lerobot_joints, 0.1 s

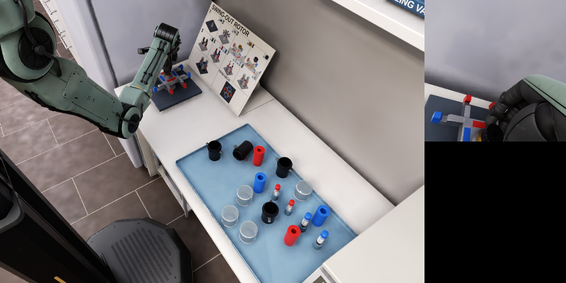R joints -33 20 88 18 -75 -29, 546 394 116, -1 0 -100, 46 89 0, 21, tips 19 37 148, 32 78 150, 7 77 149, -13 50 70. Torso joints 684. Base. Camera 91 -565 949, 36 51 -79, 81 -59 -2
{"j1.pos": -32.9, "j2.pos": 19.7, "j3.pos": 87.9, "j4.pos": 17.9, "j5.pos": -75.4, "j6.pos": -28.8, "grip.pos": 19, "thumb_x.pos": 19.0, "thumb_y.pos": 37.3, "thumb_z.pos": 148.3, "index_x.pos": 31.6, "index_y.pos": 78.1, "index_z.pos": 149.7, "middle_x.pos": 7.3, "middle_y.pos": 77.3, "middle_z.pos": 149.2, "ring_x.pos": -13.5, "ring_y.pos": 49.5, "ring_z.pos": 70.2, "t1.pos": 683.6, "forward.pos": 0.0, "left.pos": 0.0, "turn_left.pos": 0.0}

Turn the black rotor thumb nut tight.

{"j1.pos": -36.4, "j2.pos": 17.5, "j3.pos": 91.2, "j4.pos": 6.4, "j5.pos": -72.5, "j6.pos": -10.4, "grip.pos": 6, "thumb_x.pos": 23.7, "thumb_y.pos": 66.4, "thumb_z.pos": 137.2, "index_x.pos": 28.9, "index_y.pos": 64.2, "index_z.pos": 145.2, "middle_x.pos": 6.9, "middle_y.pos": 64.1, "middle_z.pos": 143.5, "ring_x.pos": -13.5, "ring_y.pos": 50.3, "ring_z.pos": 68.1, "t1.pos": 683.7, "forward.pos": 0.0, "left.pos": 0.0, "turn_left.pos": 0.0}
